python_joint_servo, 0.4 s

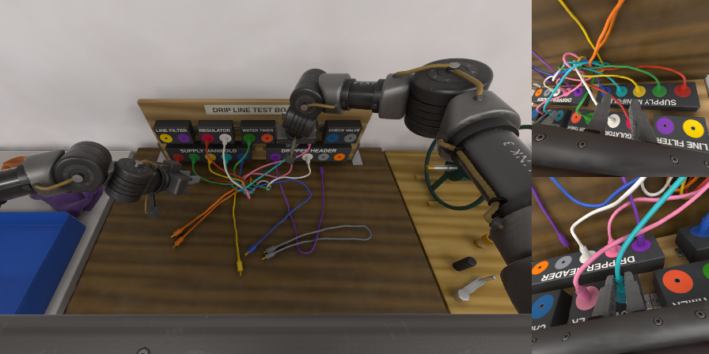R joints 87 9 -106 77 -63 -25 155, 661 -88 167, 47 -1 -89, 0 100 -1, 14. L joints 62 54 -83 124 -41 -42 104, 518 222 175, 59 -32 -75, 48 88 0, 28. Torso joints 859. Base. Head 0 54. Camera 120 0 725, 59 0 -81, 0 -100 0
right.servo_j([1.512, 0.165, -1.846, 1.337, -1.094, -0.439, 2.710])
right.gripper.move(0.014)
left.servo_j([1.076, 0.951, -1.448, 2.158, -0.715, -0.735, 1.812])
left.gripper.move(0.028)
torso.move(0.859)
base.move(0.000, 0.000, 0.000)
head.move(-0.001, 0.948)

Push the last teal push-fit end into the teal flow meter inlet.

right.servo_j([1.509, 0.157, -1.850, 1.293, -1.074, -0.424, 2.673])
right.gripper.move(0.000)
left.servo_j([1.076, 0.948, -1.448, 2.151, -0.715, -0.731, 1.811])
